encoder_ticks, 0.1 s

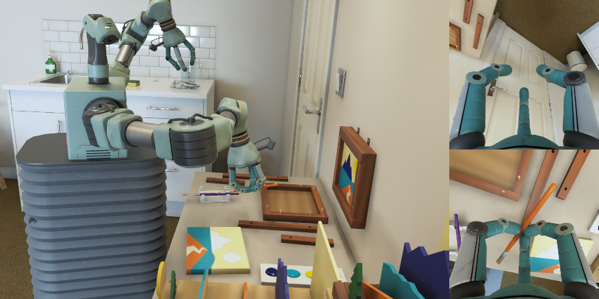R joints 102 62 -96 127 114 -105 -144, 448 -300 107, 28 -6 -96, -45 -89 -8, 4, tips 0 -15 133, 6 5 132, -6 5 132. L joints 152 55 -95 121 -109 134 156, 333 280 392, 40 8 -91, -70 67 -24, 47, tips 0 32 147, 27 -16 146, -27 -16 146. Torso joints 265. Base. Camera 95 -1354 593, 23 92 -31, 97 -23 4
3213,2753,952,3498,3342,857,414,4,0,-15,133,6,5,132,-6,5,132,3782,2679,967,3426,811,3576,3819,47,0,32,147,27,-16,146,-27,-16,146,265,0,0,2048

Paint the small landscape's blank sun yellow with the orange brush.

3219,2808,949,3461,3296,818,404,0,0,-10,130,3,2,129,-2,1,129,3782,2679,967,3426,811,3576,3819,47,0,32,147,27,-16,147,-27,-16,147,265,0,0,2048
